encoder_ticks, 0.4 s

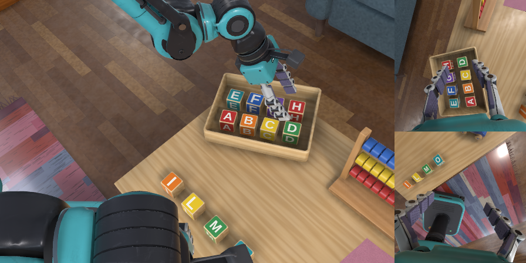R joints -8 39 145 0 90 8, 539 -105 719, 0 0 -100, 0 -100 0, 116. L joints 14 65 148 9 66 -32, 717 318 608, 42 -3 -91, -26 -96 -8, 60. Torso joints 19. Camera 626 -190 1264, -13 54 -83, 99 5 -11
1954,2497,3700,2047,3071,2142,116,2212,2793,3730,2147,2801,1680,60,19

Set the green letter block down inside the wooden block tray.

1954,2497,3699,2047,3071,2142,116,2218,2728,3748,2150,2802,1674,116,19
